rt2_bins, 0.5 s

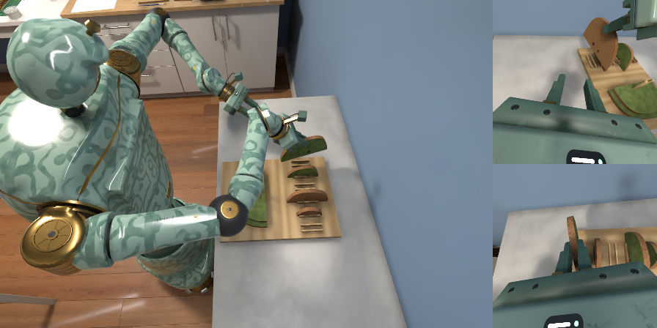R 612 119 171, 69 13 -72, 18 -98 0, 11. L 469 268 152, 79 -36 -50, -41 -91 0, 36. Base. Camera 430 -378 855, -2 52 -85, 100 -4 -4

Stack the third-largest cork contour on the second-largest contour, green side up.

0 110 126 140 115 98 193 255 128 128 128 128 128 128 171 128 128 128
